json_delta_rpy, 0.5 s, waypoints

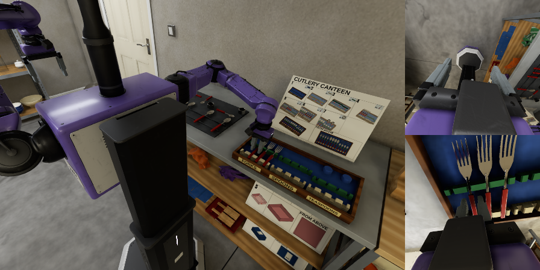R -207 -470 904, 0 0 -100, -100 -1 0, 25. L 523 39 1182, 0 0 -100, 0 -100 0, 94. Base. Camera -465 210 1486, 52 -60 -60, -74 -67 3

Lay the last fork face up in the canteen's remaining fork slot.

{"right": {"position": {"x": 77.1, "y": -32.7, "z": 35.2}, "rotation": {"roll": -0.1, "pitch": 0.0, "yaw": 0.0}}, "left": {"position": {"x": 0.2, "y": 0.1, "z": -0.1}}, "base": {"forward": -0.2, "left": 0.0, "turn_left": 0.0}}
